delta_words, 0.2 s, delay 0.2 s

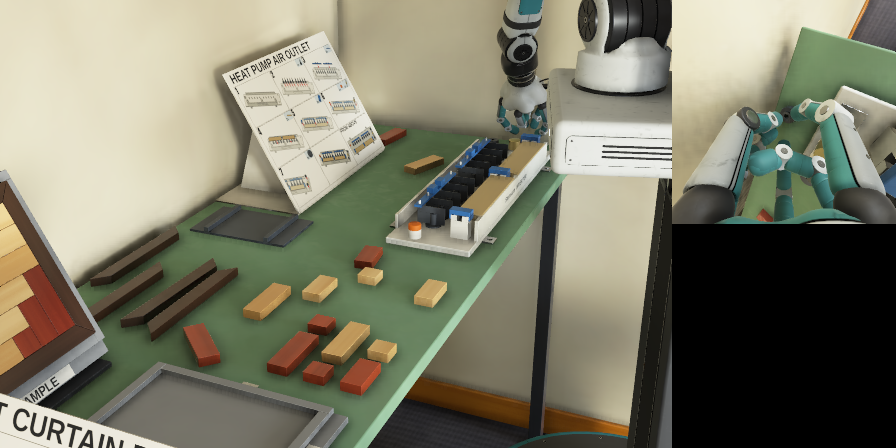R 418 638 2005, 22 88 43, -84 39 -37, 26, tips 0 -17 147, 26 -8 146, -12 -17 93, -16 21 146, -15 -5 146. Base. Camera 688, -1 40 92, 100 3 0

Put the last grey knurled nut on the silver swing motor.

R right 5 down 19 away 9 tipaway 0 open 1t500500500i500500500m500500500r500500500l500500500 B500500500
